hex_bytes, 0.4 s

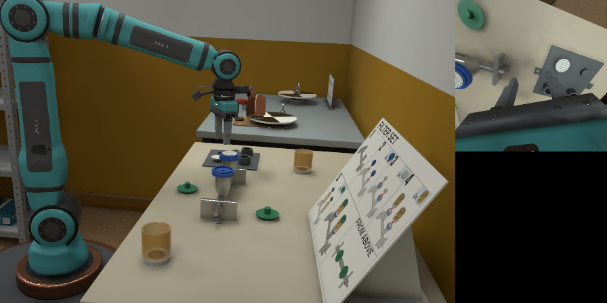R -1 378 1346, 0 100 -1, -39 1 92, 56. Camera 1273, 1 30 95, 100 -4 0

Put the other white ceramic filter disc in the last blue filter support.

72BB1899D8008008007E4
